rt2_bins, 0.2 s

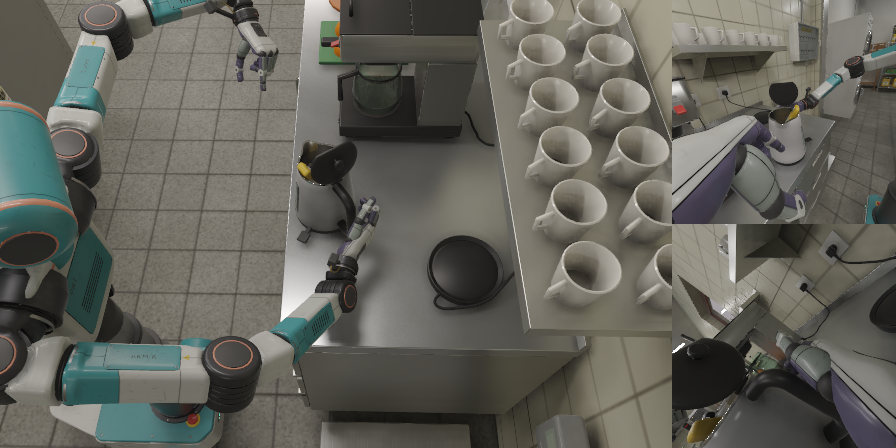R 552 254 151, -41 91 4, 91 41 -4, 0, tips 64 96 79, 24 89 109, 5 93 116, -13 87 111, -33 76 96. L 320 552 245, -21 -53 -82, -82 56 -15, 36, tips 15 -10 122, 15 -85 123, 7 -36 86, -9 -32 78, -18 -33 70. Camera 563 -416 1215, -3 50 -86, 100 2 -2

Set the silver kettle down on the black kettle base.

0 118 140 128 128 127 132 255 128 128 128 128 128 128 128 128 128 128 128 128 128 128 128 128 128 128 128 128 128 158 128 128 128 128 128 128 128 128 128 128 128 128 128 128 128
